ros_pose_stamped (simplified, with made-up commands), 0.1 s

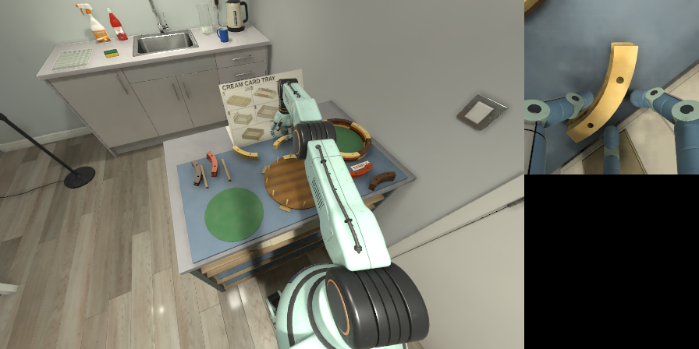R 682 -189 44, -1 1 -100, 97 26 -1, 46, tips 0 -31 147, 27 16 146, -27 15 147. Base. Head -22 53. Camera 38 182 696, 56 -23 -80, -37 -93 0
pose: {position: {x: 0.6820, y: -0.1886, z: 0.0444}, orientation: {x: -0.610, y: -0.792, z: 0.000, w: 0.005}}
gripper: {position: 0.0464}
thumb: {thumb_x: 0.0000, thumb_y: -0.0309, thumb_z: 0.1467}
index: {index_x: 0.0271, index_y: 0.0159, index_z: 0.1463}
middle: {middle_x: -0.0272, middle_y: 0.0155, middle_z: 0.1467}
base: {forward: 0.0000, left: 0.0000, turn_left: 0.000}
head: {pan: -0.384, tilt: 0.925}

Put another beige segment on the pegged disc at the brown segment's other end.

pose: {position: {x: 0.6820, y: -0.1886, z: 0.0384}, orientation: {x: -0.610, y: -0.793, z: 0.000, w: 0.005}}
gripper: {position: 0.0400}
thumb: {thumb_x: 0.0000, thumb_y: -0.0279, thumb_z: 0.1457}
index: {index_x: 0.0241, index_y: 0.0144, index_z: 0.1463}
middle: {middle_x: -0.0242, middle_y: 0.0135, middle_z: 0.1457}
base: {forward: -0.0001, left: -0.0002, turn_left: 0.000}
